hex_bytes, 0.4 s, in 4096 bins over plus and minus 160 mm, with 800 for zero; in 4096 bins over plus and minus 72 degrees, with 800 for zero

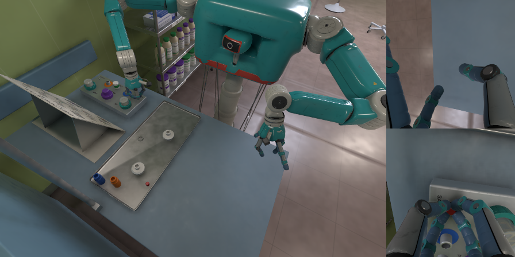R -263 673 694, 1 100 -1, -92 0 -39, 7, tips 0 -9 122, 10 0 122, 0 12 123, -11 0 123. L 298 585 328, 12 92 -37, -97 4 -23, 36, tips 0 25 124, 96 0 108, 0 -24 123, -96 0 108. Base. Camera 1578, 3 81 59, 100 -3 0

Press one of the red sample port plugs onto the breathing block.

80A7F67DA800800800EDC8006E48B497080090A80D99292C6727E6928800800800800800800B66800800800800800800800800800800800800800800800
